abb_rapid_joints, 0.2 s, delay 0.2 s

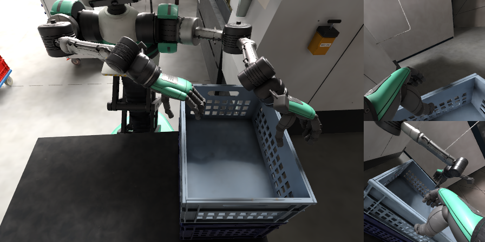R joints 117 -14 -84 40 123 -58 -42, 532 275 1114, 16 22 -96, -4 98 21, 60, tips 15 9 125, 21 84 126, 4 84 125, -13 85 122, -28 87 109. L joints 122 59 -97 68 46 -95 99, 611 571 1104, 31 19 -93, 7 -98 -17, 60, tips 15 -9 124, 21 -84 125, 4 -84 125, -12 -85 122, -28 -90 109. Torso joints 203. Camera 934 262 1553, -64 1 -77, -2 100 3
T_ROB_R: MoveAbsJ [117.2,-14.4,-84.2,40.5,122.8,-58.3,-41.6], vmax, fine, tool0;
T_ROB_R: g_MoveTo 60.1;
T_ROB_R: Set_thumb [14.9,8.9,124.7];
T_ROB_R: Set_index [21.1,83.9,125.7];
T_ROB_R: Set_middle [3.5,84.0,125.1];
T_ROB_R: Set_ring [-12.6,84.7,121.8];
T_ROB_R: Set_little [-27.6,86.6,109.0];
T_ROB_L: MoveAbsJ [121.5,58.7,-97.3,68.2,46.2,-94.6,99.3], vmax, fine, tool0;
T_ROB_L: g_MoveTo 60.4;
T_ROB_L: Set_thumb [15.1,-8.9,124.4];
T_ROB_L: Set_index [20.8,-84.3,125.4];
T_ROB_L: Set_middle [4.2,-84.3,125.2];
T_ROB_L: Set_ring [-12.1,-84.9,122.0];
T_ROB_L: Set_little [-28.2,-89.6,109.1];
Set_torso [202.8];

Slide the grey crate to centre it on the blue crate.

T_ROB_R: MoveAbsJ [123.5,1.2,-86.2,65.8,122.3,-46.4,-33.4], vmax, fine, tool0;
T_ROB_R: g_MoveTo 60.3;
T_ROB_R: Set_thumb [14.9,9.0,124.7];
T_ROB_R: Set_index [21.1,83.4,125.6];
T_ROB_R: Set_middle [3.4,84.2,125.0];
T_ROB_R: Set_ring [-12.4,84.6,121.5];
T_ROB_R: Set_little [-27.6,86.7,108.9];
T_ROB_L: MoveAbsJ [129.7,59.8,-98.5,73.0,47.6,-101.8,96.9], vmax, fine, tool0;
T_ROB_L: g_MoveTo 60.0;
T_ROB_L: Set_thumb [15.3,-8.5,124.2];
T_ROB_L: Set_index [20.8,-84.6,125.1];
T_ROB_L: Set_middle [4.1,-84.1,124.7];
T_ROB_L: Set_ring [-12.1,-85.1,122.1];
T_ROB_L: Set_little [-28.2,-89.9,109.3];
